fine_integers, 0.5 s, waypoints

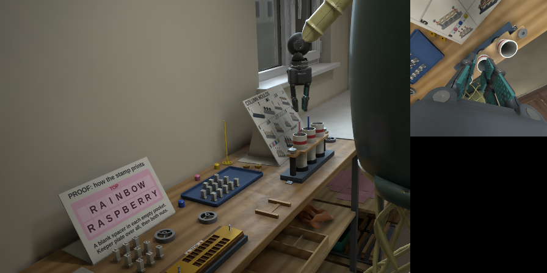R 686 -380 243, 0 0 -100, -64 -77 0, 20. Camera -252 756 558, 78 -56 -27, -60 -79 -8
68611,-38031,24321,-29562,10619,-32,2003

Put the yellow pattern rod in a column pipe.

78195,-31570,28197,-28612,13058,15,2633
